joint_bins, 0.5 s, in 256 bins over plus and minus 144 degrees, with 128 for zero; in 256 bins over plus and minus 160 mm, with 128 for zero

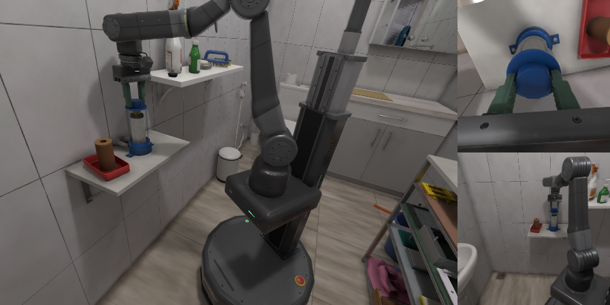R joints 35 28 72 0 80 30, 435 -347 194, 0 0 -100, 91 42 -1, 42. Torso joints 305. Base. Camera 593 442 443, -52 -70 -49, -83 55 11

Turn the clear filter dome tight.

128 128 128 128 128 181 73 128 128 128 128
